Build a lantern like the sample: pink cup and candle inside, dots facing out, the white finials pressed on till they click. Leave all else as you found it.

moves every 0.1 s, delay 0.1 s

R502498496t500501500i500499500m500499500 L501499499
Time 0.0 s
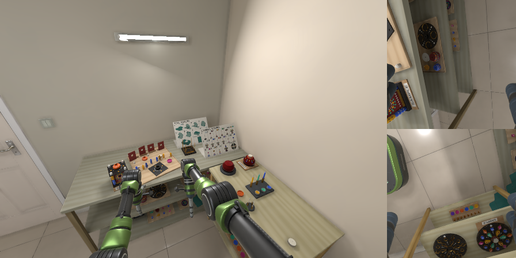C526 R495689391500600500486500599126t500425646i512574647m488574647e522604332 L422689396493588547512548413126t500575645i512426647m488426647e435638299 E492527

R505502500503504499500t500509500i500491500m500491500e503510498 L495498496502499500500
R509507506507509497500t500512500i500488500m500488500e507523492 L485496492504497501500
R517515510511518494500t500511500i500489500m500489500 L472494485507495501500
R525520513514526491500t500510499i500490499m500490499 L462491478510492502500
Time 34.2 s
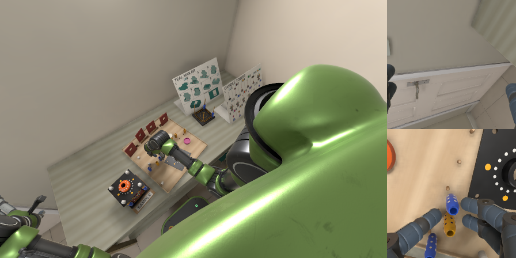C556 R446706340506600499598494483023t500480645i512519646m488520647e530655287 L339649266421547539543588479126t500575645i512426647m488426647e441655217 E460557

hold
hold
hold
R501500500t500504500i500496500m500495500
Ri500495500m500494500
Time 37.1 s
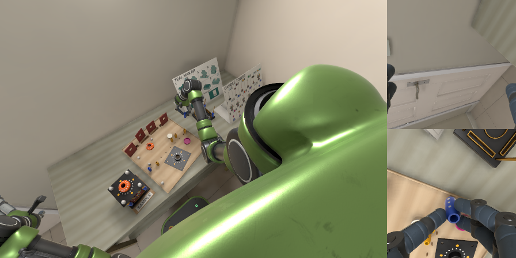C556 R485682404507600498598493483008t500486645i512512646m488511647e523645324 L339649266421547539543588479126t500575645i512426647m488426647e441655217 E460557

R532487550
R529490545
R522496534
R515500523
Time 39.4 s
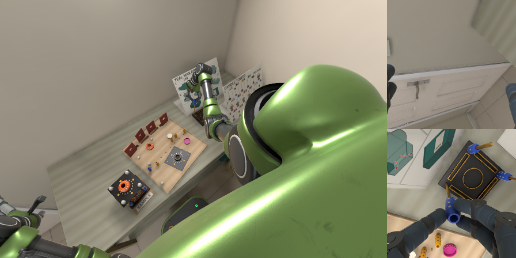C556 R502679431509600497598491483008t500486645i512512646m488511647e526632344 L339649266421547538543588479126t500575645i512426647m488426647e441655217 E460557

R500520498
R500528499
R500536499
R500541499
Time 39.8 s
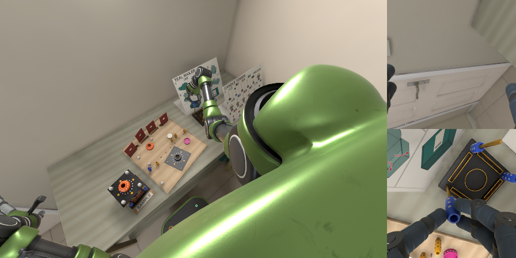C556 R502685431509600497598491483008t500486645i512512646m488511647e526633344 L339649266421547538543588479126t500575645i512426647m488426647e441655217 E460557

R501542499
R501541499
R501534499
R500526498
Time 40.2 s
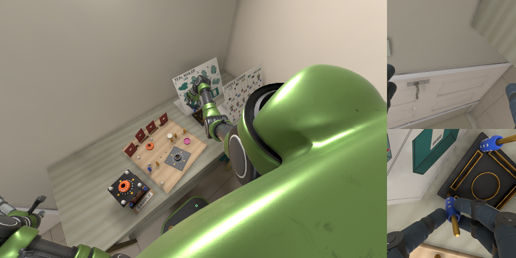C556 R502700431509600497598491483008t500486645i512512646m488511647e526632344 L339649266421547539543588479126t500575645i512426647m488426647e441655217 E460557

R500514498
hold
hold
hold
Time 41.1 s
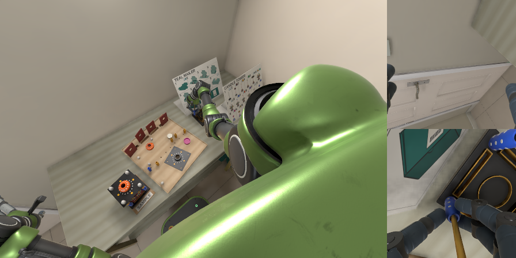C556 R502707431509600497598491483011t500485645i512513646m488513647e526631345 L339649266421547538543588479126t500575645i512426647m488426647e441655217 E460557

R500478499t500496500i500504500m500504500
R500464498t500496500i500505500m500506500
R500451497i500504500
R497443493
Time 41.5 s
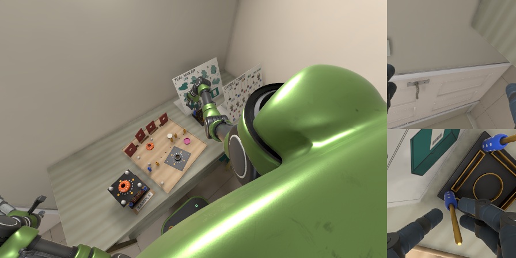C556 R502699431509600498598491483020t500481645i512517646m488517647e526632344 L339649266421547538543588479126t500575645i512426647m488426647e441655217 E460557

R492442486
R484452472
R476465460499499500500
R469481450
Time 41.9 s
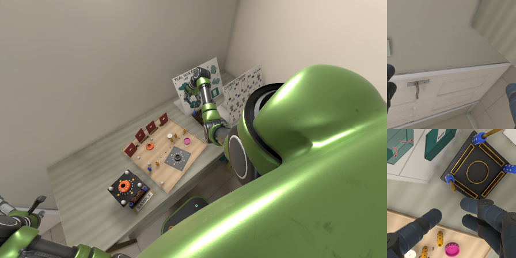C556 R498680425509600498598491483022t500480645i512519646m488519647e525636340 L339649266421547538543588479126t500575645i512426647m488426647e441655217 E460557

R466492445
R465502443500499501500
R465508444
R466512444500498501500
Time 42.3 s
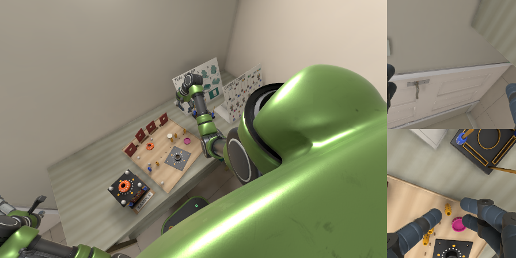C556 R486678406509600498598491484022t500480645i512519646m488520647e523644327 L339649266421547538543588479126t500575645i512426647m488426647e441655217 E460557

R466513445
R466513444
R466513445500499500500
R466513444
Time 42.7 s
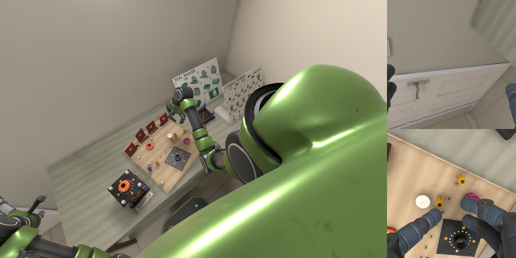C556 R474682387508600498599492486022t500480645i512519646m488520647e522650312 L339649266421547538543588479126t500575645i512426647m488426647e441655217 E460557

R466513445500499501500
R466513445500499501500
R467513445500498501500
R466513444
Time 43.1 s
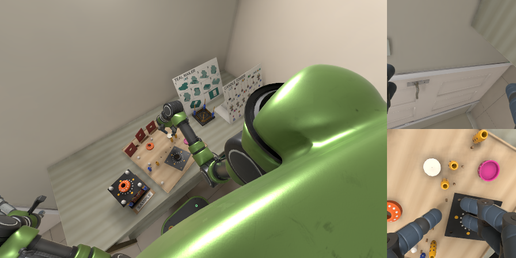C556 R461687368508600499599492487022t500480645i512519646m488520647e523653300 L339649266421547538543588479126t500575645i512426647m488426647e441655217 E460557

R466513445
R466513445500499501500
R467514445
R467514445500499501500
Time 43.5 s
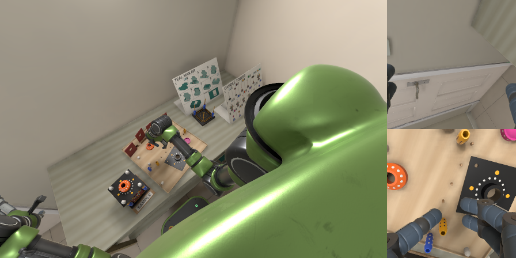C556 R449692348508600500599492489022t500480645i512519646m488520647e525655292 L339649266421547538543588479126t500575645i512426647m488426647e441655217 E460557

R467515446500499501500
R469516449
R472517454500499501500
R480516466
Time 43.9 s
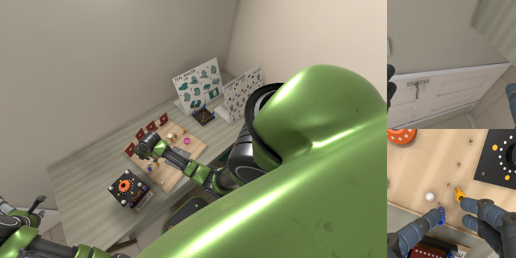C556 R437698330508600500599492490022t500480645i512519646m488520647e526655288 L339649266421547538543588479126t500575645i512426647m488426647e441655217 E460557

R487513477
R494508489
R498503495499499501500
hold
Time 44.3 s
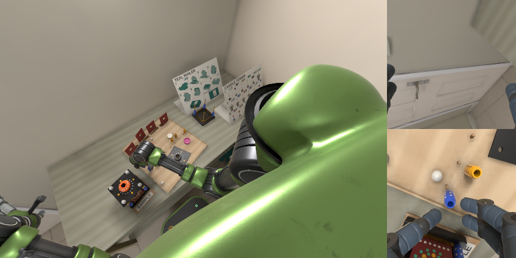C556 R433702322507600500599493490022t500480645i512519646m488520647e525655287 L339649266421547539543588479126t500575645i512426647m488426647e441655217 E460557

hold
hold
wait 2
R502500501
hold
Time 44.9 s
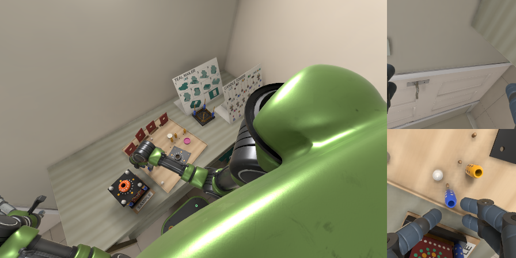C556 R432702322507600499599493491022t500480645i512519646m488520647e525655287 L339649266421547539543588479126t500575645i512426647m488426647e441655217 E460557

hold
hold
R501509501
R500518501501500501500
R500522501
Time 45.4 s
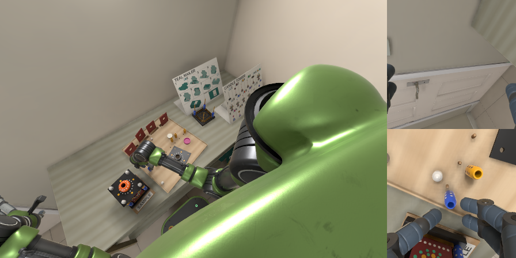C556 R433703322507600499599493491022t500480645i512519646m488520647e525655287 L339649266421547539543588479126t500575645i512426647m488426647e441655217 E460557

R500519500
R501512500
hold
hold
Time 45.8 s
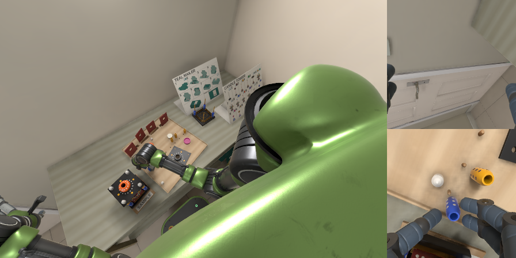C556 R432710323506600500599494491022t500480645i512519646m488520647e526655287 L339649266421547539543588479126t500575645i512426647m488426647e441655217 E460557

hold
R501500500t500503501i500497501m500495500
Rt500504501i500496501m500494500
R501501500t500504500i500495500m500494500
Rt500506500i500494500m500494500
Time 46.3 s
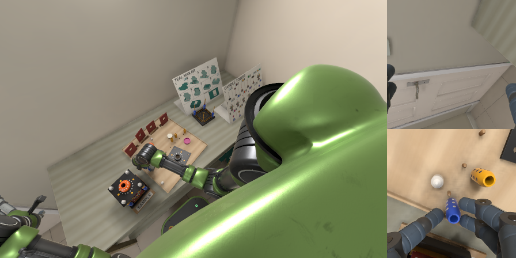C556 R432710323506600500599494491016t500483646i512516647m488515647e526655287 L339649266421547539543588479126t500575645i512426647m488426647e441655217 E460557

Rt500506500i500494500m500494500
R501497499t500501500i500494500m500499500
R501489499i500494499
R502479500500501500500t500505498i500497499m500495498
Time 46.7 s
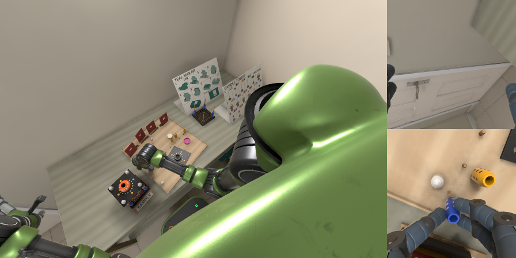C556 R432710323506600500599494491010t500485646i512511647m488513648e526655287 L339649266421547539543588479126t500575645i512426647m488426647e441655217 E460557

R507465506500502500500t500510496i500497498m500493497
R514456514500503500500
R525455525500505500500t500508497i500496498
R534460534499506499500i500494497m500492497
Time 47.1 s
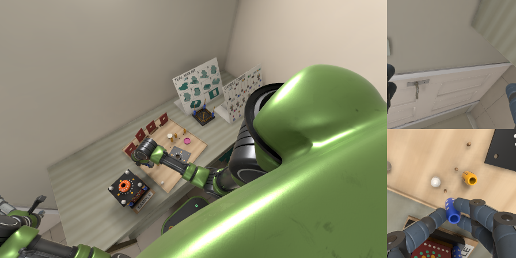C556 R435698326506600500599494488008t500487645i512511647m488512647e526655287 L339649266421547539543588479126t500575645i512426647m488426647e441655217 E460557

R541469541499507499500t500508497
R544476545500507499500t500509497i500493497m500491497
R546483548500508499500
R547487548500508499500
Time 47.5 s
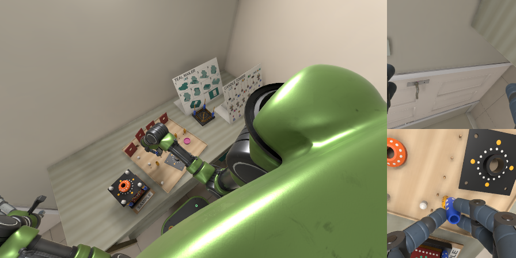C556 R449687340506600499598494480007t500487645i512511646m488512647e529655288 L339649266421547539543588479126t500575645i512426647m488426647e441655217 E460557

R547489548500508499500
R547489548501508499500
R547490549501509499500
R548490549500509499500
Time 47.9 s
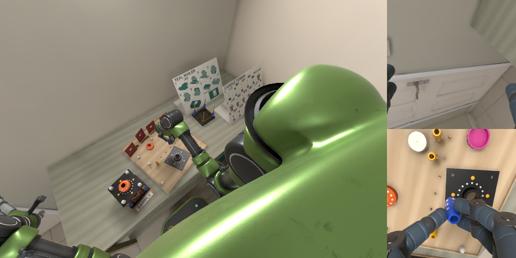C556 R465683357506600498595493470007t500487645i512511646m488512647e530655289 L339649266421547539543588479126t500575645i512426647m488426647e441655217 E460557

R547490548500509499500
R547490548500508499500
R547490548500508499500
R548490549500508499500
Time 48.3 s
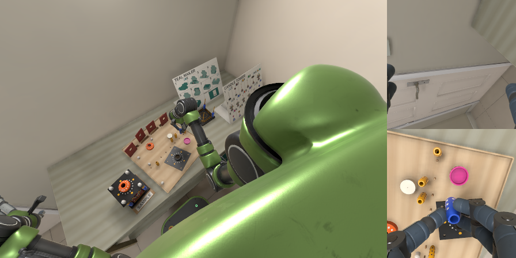C556 R482680375507600497592493460007t500487645i512511646m488512647e529654296 L339649266421547539543588479126t500575645i512426647m488426647e441655217 E460557

R548490548501508499500
R547490548501508498500t500507498i500496499m500493498
R547491548500508499500
R546492548500508499500t500508497i500495498m500492497
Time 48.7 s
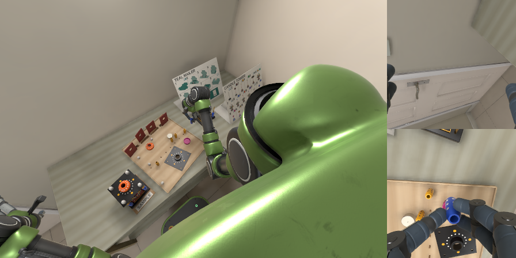C556 R499677392507600496587492451008t500487646i512511647m488512647e529652306 L339649266421547539543588479126t500575645i512426647m488426647e441655217 E460557

R545494545500507499500t500507497
R541497541501506499500m500492497
R532501531501505499500t500508497i500494498
R521504521t500509497m500491497
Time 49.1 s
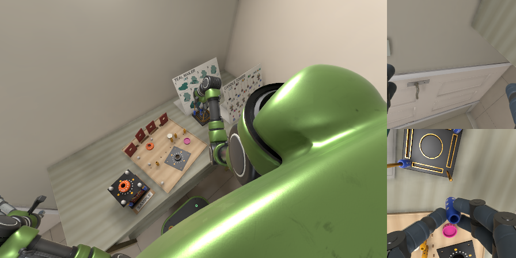C556 R512675406507600495583491445007t500487646i512511647m488512647e531648319 L339649266421547539543588479126t500575645i512426647m488426647e441655217 E460557

R511504510t500508497m500492497
Rt500506498i500495498m500493497
hold
hold
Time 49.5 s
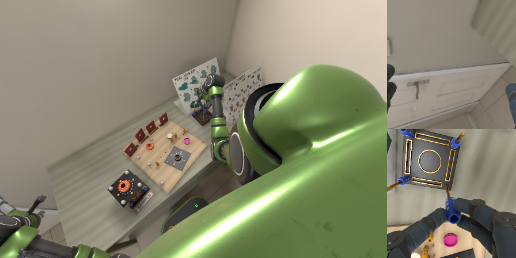C556 R518677412508600495581491443007t500487646i512511647m488512647e533647323 L339649266421547538543588479126t500575645i512426647m488426647e441655217 E460557

hold
hold
R499499498
hold
R499499498
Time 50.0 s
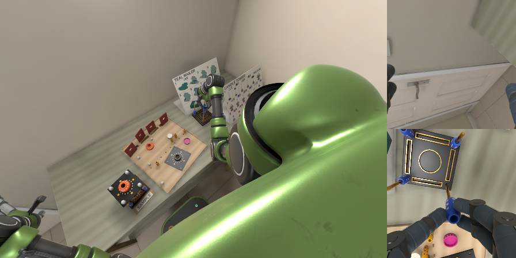C556 R518677412508600495581491443007t500487646i512511647m488512647e533647323 L339649266421547538543588479126t500575645i512426647m488426647e441655217 E460557

hold
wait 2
R500499499500501502500
R501499499500501504500
R501501499
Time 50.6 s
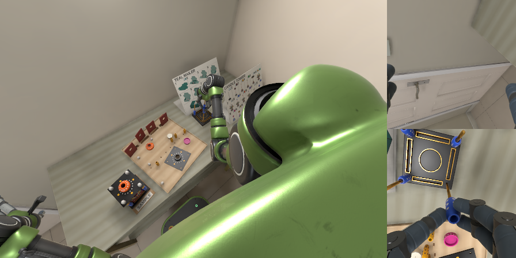C556 R517677412507600495581492442007t500487646i512511647m488512647e533647322 L339649266421547538543588479126t500575645i512426647m488426647e441655217 E460557

R501503499
R500505499
R500507499
R500509499
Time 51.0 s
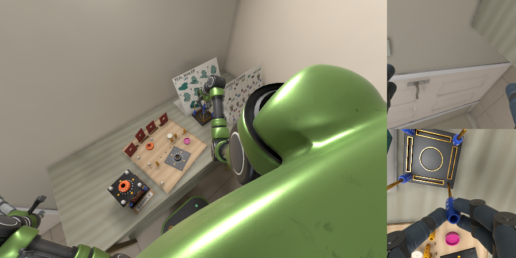C556 R517678412504600495581494442007t500487646i512511647m488512647e533647322 L339649266421547538543588479126t500575645i512426647m488426647e441655217 E460557

R500512499
R500520499
R501528499
R501537498
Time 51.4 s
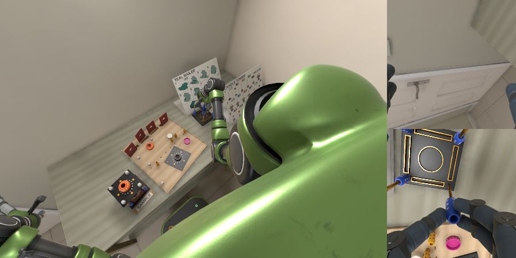C556 R517684412504600495581493442007t500487646i512511647m488512647e533647321 L339649266421547538543588479126t500575645i512426647m488426647e441655217 E460557

R501541499
R500542499
R500541499
R500535498t500508497
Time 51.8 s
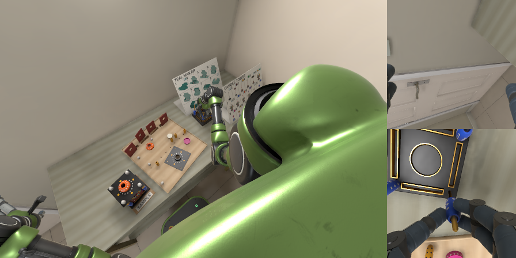C556 R517698412504600495581493442007t500487646i512511647m488512647e533648319 L339649266421547539543588479126t500575645i512426647m488426647e441655217 E460557

R500526498t500507497
R500514499
R500506499
hold
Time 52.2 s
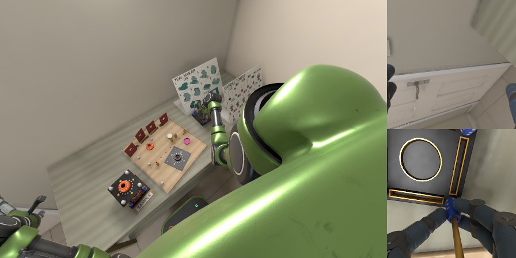C556 R517707412504600495581493442007t500487645i512511647m488512647e533649318 L339649266421547538543588479126t500575645i512426647m488426647e441655217 E460557

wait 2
R501498499t500503499i500498499m500496499
Rt500500501i500499500m500499500
R501497499t500499500i500502500m500502500
R500496499t500498500i500503500m500503500
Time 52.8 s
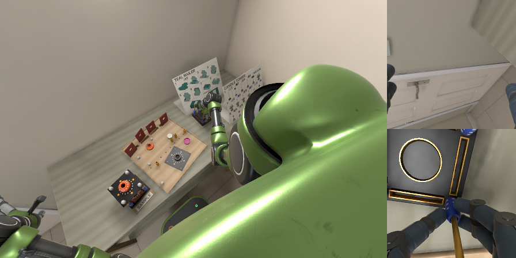C556 R517707412504600495581494442008t500486646i512511647m488512647e533649318 L339649266421547538543588479126t500575645i512426647m488426647e441655217 E460557

R500488499t500497499i500504500m500504500
R500479499t500494499i500508499m500507499
R500464499i500506500m500505500
R500452499t500497500m500503499
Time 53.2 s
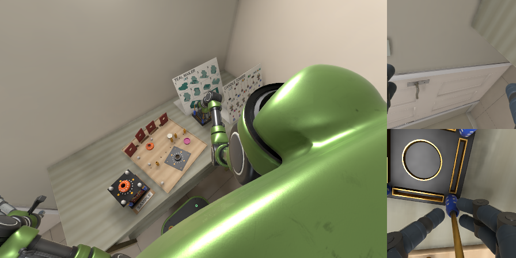C556 R517704412504600495581494442017t500482645i512515647m488517647e533649318 L339649266421547538543588479126t500575645i512426647m488426647e441655217 E460557

R496445497
R490446493
R480460487
R470478481
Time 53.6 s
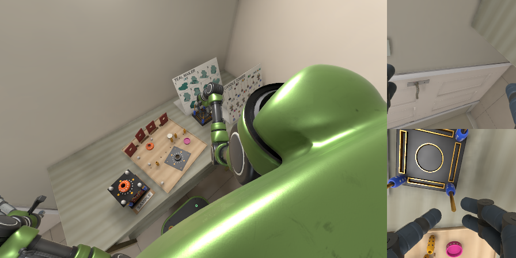C556 R516687411504600495581494442023t500479645i512519647m488520646e533648319 L339649266421547538543588479126t500575645i512426647m488426647e440655217 E460557

R460500475500500500500
R454517471
R452528470501500499500
R454534470
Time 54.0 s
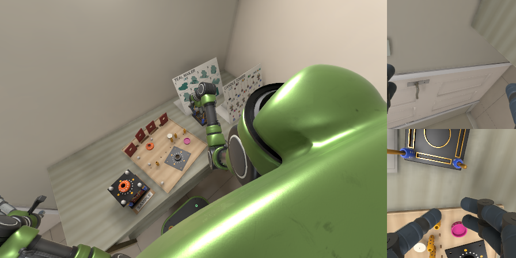C556 R503684404505600496581494442023t500479645i512519647m488520646e529650314 L339649266421547538543588479126t500575645i512426647m488426647e441655217 E460557

R458535473
R464535477
R474529483
R485523489
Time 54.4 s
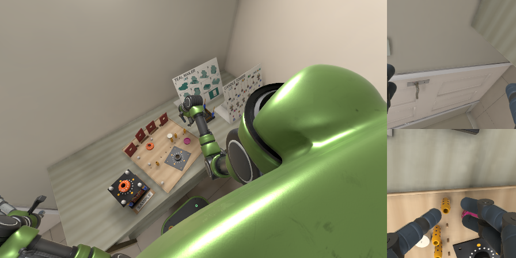C556 R488696394506600496581493442023t500479645i512519647m488520646e527652306 L339649266421547538543588479126t500575645i512426647m488426647e441655217 E460557

R493513495
hold
hold
hold
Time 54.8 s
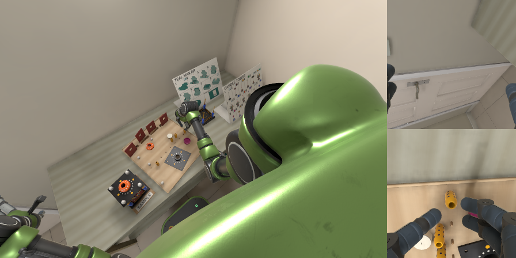C556 R484702392506600496581493442023t500479645i512519647m488520646e527653304 L339649266421547538543588479126t500575645i512426647m488426647e441655217 E460557

hold
hold
R501499500
R502499500
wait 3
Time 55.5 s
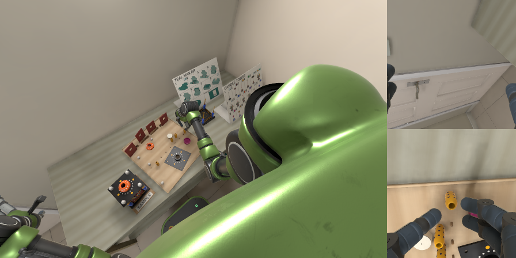C556 R484702392505600496581493442023t500479645i512519647m488520646e527653304 L339649266421547539543588479126t500575645i512426647m488426647e441655217 E460557

R500509499500499500500
R499518499
R499522499
R500519499
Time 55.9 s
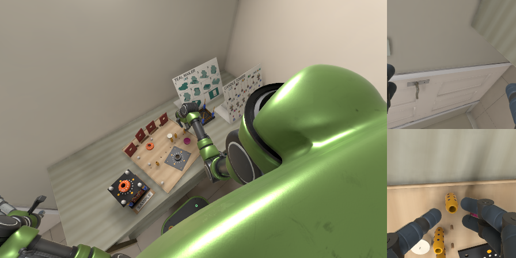C556 R484706392506600496582493443023t500479645i512519647m488520646e527653304 L339649266421547539543588479126t500575645i512426647m488426647e441655217 E460557

R501512499
hold
hold
hold
